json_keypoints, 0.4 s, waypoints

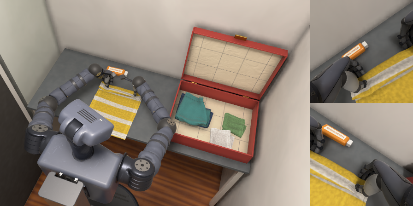R 663 6 20, -16 12 -98, 99 1 -16, 21, tips 15 27 125, 21 64 126, 4 63 126, -12 64 122, -27 67 109. L 661 185 17, -16 -12 -98, -99 -1 16, 17, tips 15 -30 125, 21 -62 125, 4 -63 125, -13 -64 122, -28 -66 109. Base. Camera -316 -332 1484, 54 12 -83, 31 -95 7
{"right": {"points": [682.1, -8.6, 137.3, 642.6, 5.5, 23.0, 683.3, 5.9, 16.4], "thumb": [15.1, 27.4, 124.7], "index": [20.7, 63.7, 125.7], "middle": [4.1, 63.4, 125.6], "ring": [-12.3, 64.4, 121.8], "little": [-27.5, 67.0, 109.4]}, "left": {"points": [679.7, 199.3, 134.9, 642.2, 184.4, 20.4, 679.1, 184.8, 14.4], "thumb": [14.9, -30.0, 124.5], "index": [21.0, -61.8, 125.1], "middle": [4.1, -62.9, 124.8], "ring": [-12.7, -64.4, 121.6], "little": [-28.0, -66.3, 109.3]}, "base": [0.0, 0.0, 0.000]}

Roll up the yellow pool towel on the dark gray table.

{"right": {"points": [685.3, -7.8, 133.7, 650.2, 6.2, 19.4, 669.8, 6.3, 15.1], "thumb": [16.6, 45.0, 119.3], "index": [20.7, 52.7, 122.6], "middle": [4.1, 57.2, 123.5], "ring": [-12.3, 56.0, 121.8], "little": [-27.6, 58.3, 109.5]}, "left": {"points": [681.0, 199.4, 131.2, 646.3, 184.3, 16.8, 666.0, 184.5, 12.6], "thumb": [17.6, -55.8, 114.8], "index": [20.1, -48.8, 120.8], "middle": [4.2, -55.0, 122.7], "ring": [-12.7, -56.6, 121.7], "little": [-28.0, -59.9, 109.3]}, "base": [0.0, 0.0, 0.001]}
